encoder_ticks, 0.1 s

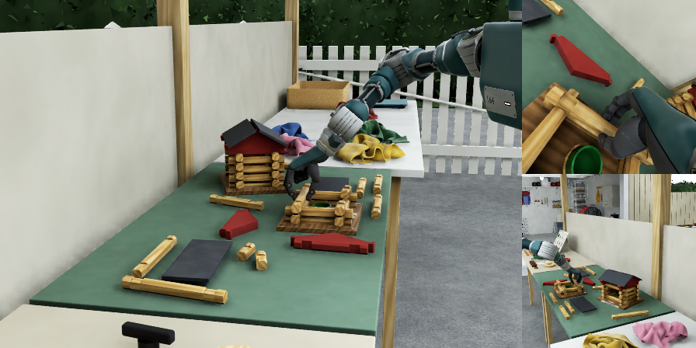R joints 57 74 -88 118 25 -59 85, 476 -306 62, 2 -1 -100, 95 -31 3, 17, tips 15 31 124, 24 63 125, 6 63 125, -10 43 56, -22 42 51. Torso joints 740. Base. Camera 811 1352 524, -13 -96 -23, -99 14 -1
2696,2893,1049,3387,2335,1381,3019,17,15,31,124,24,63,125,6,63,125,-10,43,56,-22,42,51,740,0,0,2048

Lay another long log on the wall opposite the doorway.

2697,2894,1050,3389,2337,1380,3018,21,15,30,124,24,66,125,6,65,125,-10,43,56,-22,42,51,740,0,0,2048
